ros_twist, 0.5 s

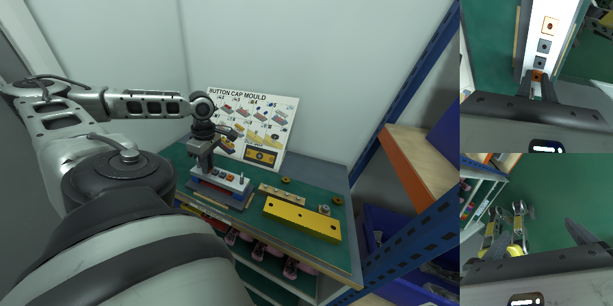R 200 -300 1053, 0 0 -100, 0 -100 0, 110. L 230 444 917, 0 0 -100, -86 -51 0, 19. Base. Head 58 35. Camera 87 74 1251, 43 69 -58, 85 -53 0

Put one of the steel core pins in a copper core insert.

right_twist: {linear: {x: 0.000, y: 0.000, z: 0.000}, angular: {x: 0.00, y: 0.00, z: 0.00}}
right_gripper: {position: 0.110}
left_twist: {linear: {x: 0.001, y: -0.001, z: 0.004}, angular: {x: 0.00, y: -0.01, z: 0.00}}
left_gripper: {position: 0.034}
cmd_vel: {linear: {x: 0.000, y: 0.000}, angular: {z: 0.000}}
head: {pan: 0.00, tilt: 0.00}
